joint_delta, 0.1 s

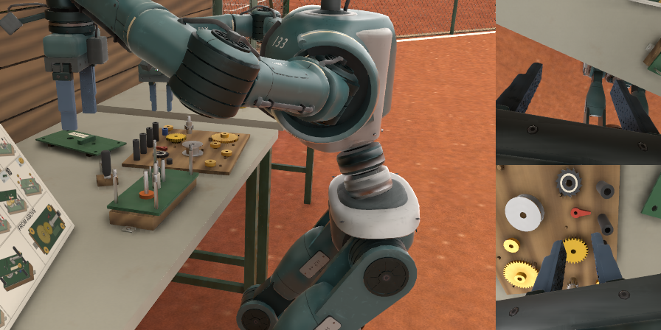R joints 93 71 -93 99 -89 90 -63, 442 -397 135, -1 0 -100, 100 1 -1, 31. L joints 118 62 -92 101 -72 110 -138, 416 322 317, 0 0 -100, 0 -100 0, 80. Torso joints 347. Base. Camera 118 1154 559, 5 -93 -35, -100 -6 2

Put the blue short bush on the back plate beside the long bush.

R491514508413495503400500 B500500500
